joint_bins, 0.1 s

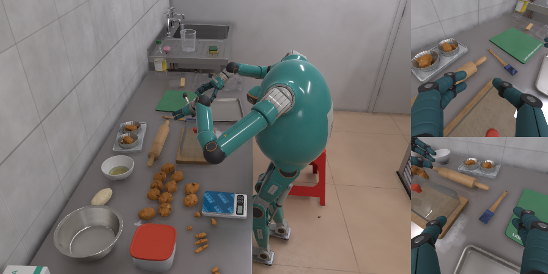R joints 34 51 -26 123 56 -59 98, 477 -113 152, 53 58 -62, 73 -68 -1, 120, tips 0 -69 146, 12 68 147, -12 68 147. L joints 42 57 -35 127 -139 63 -52, 500 135 175, 67 -40 -62, -51 -86 1, 46, tips 0 32 145, 12 -31 147, -12 -31 147. Torso joints 485. Base. Camera -179 1517 1078, 30 -77 -56, -93 -36 -1

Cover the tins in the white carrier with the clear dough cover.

128 128 128 128 128 128 128 241 128 128 128 128 128 128 128 128 128 128 128 128 128 128 128 128 93 128 128 128 128 128 128 128 128 128 128 112 123 133
